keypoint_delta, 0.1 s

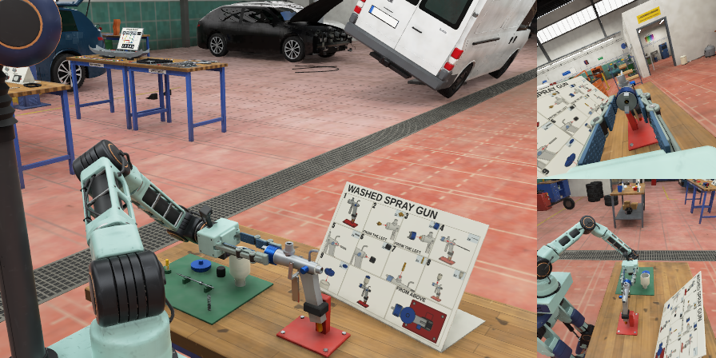R -6 568 1197, 80 -1 -61, -60 10 -79, 40. Base. Camera 743, 0 31 95, 100 0 0

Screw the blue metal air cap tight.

R499500500492477491513519515
